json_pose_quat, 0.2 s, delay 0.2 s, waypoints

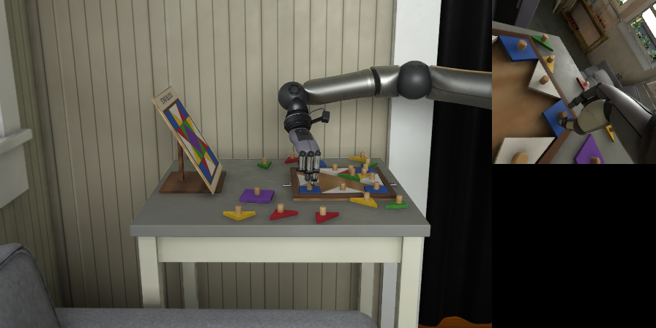R 554 -64 41, 0 0 -100, -47 88 0, 13, tips 14 21 105, 14 55 106, 5 38 54, -8 35 48. Base. Camera 363 1117 406, 27 -93 -27, -96 -27 -2
{"arm": {"position": [0.554, -0.064, 0.041], "rotation": [0.000, 0.241, -0.971, -0.002], "gripper": 0.013, "thumb": [0.014, 0.021, 0.105], "index": [0.014, 0.055, 0.106], "middle": [0.005, 0.038, 0.054], "ring": [-0.008, 0.035, 0.048]}, "base": [0.000, 0.000, 0.000]}

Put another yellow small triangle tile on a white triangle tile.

{"arm": {"position": [0.498, -0.048, 0.061], "rotation": [0.001, 0.239, -0.971, -0.002], "gripper": 0.016, "thumb": [0.013, 0.020, 0.105], "index": [0.014, 0.059, 0.106], "middle": [0.005, 0.038, 0.059], "ring": [-0.008, 0.034, 0.054]}, "base": [0.000, 0.000, -0.001]}
